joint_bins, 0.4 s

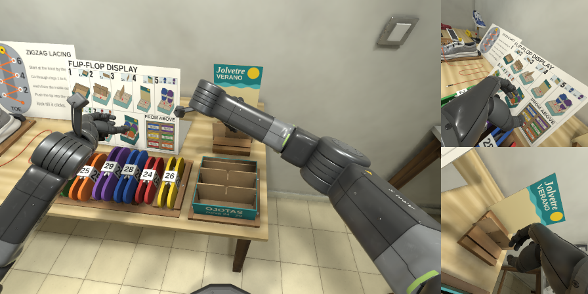R joints 67 3 -68 70 15 -100 51, 585 -46 995, -1 -41 -91, 99 -12 5, 16, tips 15 32 124, 24 63 125, 6 62 125, -10 40 66, -21 39 60. L joints 16 43 -14 125 10 -73 110, 517 292 1062, 69 -43 -58, -53 -85 0, 47, tips 15 -16 124, 24 -78 125, 6 -77 125, -10 -40 66, -21 -39 59. Torso joints 373. Base. Head 0 48. Camera 72 2 1463, 67 0 -75, 0 -100 0

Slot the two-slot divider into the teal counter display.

149 106 100 61 148 161 122 42 128 128 128 128 128 128 128 128 128 128 128 128 128 128 128 128 128 128 129 128 127 128 125 128 128 128 128 128 128 128 128 128 128 128 128 128 128 128 128 128 128 128 128 128
